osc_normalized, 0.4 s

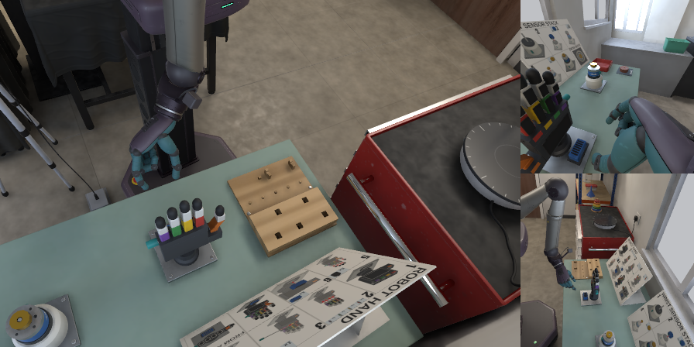R 396 -226 146, 54 -10 -84, -12 -99 4, 34, tips 15 13 124, 15 81 125, 6 44 74, -10 41 64, -22 39 58. Base. Camera 816 -347 839, -39 38 -84, 57 81 11

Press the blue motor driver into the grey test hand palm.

[-0.020, 0.001, 0.048, 0.000, 0.000, 0.000, 0.28, 0.000, 0.000, 0.000, 0.000, 0.000, 0.000, 0.000, 0.000, 0.000, 0.000, -0.007, 0.011, 0.000, 0.000, 0.000, 0.000, 0.000, 0.000]
